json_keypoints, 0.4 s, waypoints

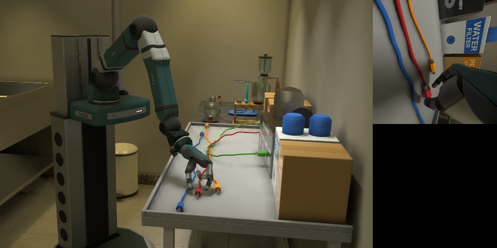R 653 -87 29, 38 -54 -75, 82 57 1, 18, tips 15 23 124, 16 70 125, 7 44 74. Base. Camera 1432 -1040 540, -64 73 -24, 75 66 2
{"arm": {"points": [607.1, -22.2, 118.3, 637.3, -98.0, 28.3, 668.9, -76.3, 28.8], "thumb": [15.2, 23.4, 124.4], "index": [15.7, 69.9, 125.1], "middle": [6.6, 43.6, 73.7]}, "base": [0.0, 0.0, 0.000]}

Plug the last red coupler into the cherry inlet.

{"arm": {"points": [610.6, -26.5, 103.2, 640.4, -102.8, 13.4, 672.2, -81.1, 13.8], "thumb": [15.6, 23.0, 124.5], "index": [16.1, 70.2, 125.1]}, "base": [0.1, 0.0, 0.000]}
